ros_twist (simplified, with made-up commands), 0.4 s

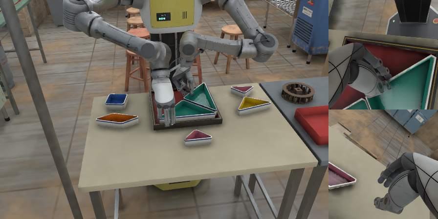R 688 -108 128, -12 1 -99, 99 -2 -12, 32, tips 15 26 134, 26 75 135, 7 75 135, -11 43 71. L 409 28 53, 34 32 -88, 62 63 47, 1, tips 17 -40 134, 27 -56 136, 7 -57 135, -11 -47 60. Base. Camera 1535 -212 746, -82 9 -56, 13 99 -4

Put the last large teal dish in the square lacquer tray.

right_twist: {linear: {x: 0.000, y: 0.000, z: 0.000}, angular: {x: 0.00, y: 0.00, z: 0.00}}
right_gripper: {position: 0.032}
right_thumb: {thumb_x: 0.000, thumb_y: 0.000, thumb_z: 0.000}
right_index: {index_x: 0.000, index_y: 0.000, index_z: 0.000}
right_middle: {middle_x: 0.000, middle_y: 0.000, middle_z: 0.000}
right_ring: {ring_x: 0.000, ring_y: 0.000, ring_z: 0.000}
left_twist: {linear: {x: 0.019, y: 0.008, z: -0.006}, angular: {x: 0.00, y: 0.00, z: 0.00}}
left_gripper: {position: 0.000}
left_thumb: {thumb_x: 0.000, thumb_y: 0.000, thumb_z: 0.000}
left_index: {index_x: 0.000, index_y: 0.000, index_z: 0.000}
left_middle: {middle_x: 0.000, middle_y: 0.000, middle_z: 0.000}
left_ring: {ring_x: 0.000, ring_y: 0.000, ring_z: 0.000}
cmd_vel: {linear: {x: 0.000, y: 0.000}, angular: {z: 0.000}}
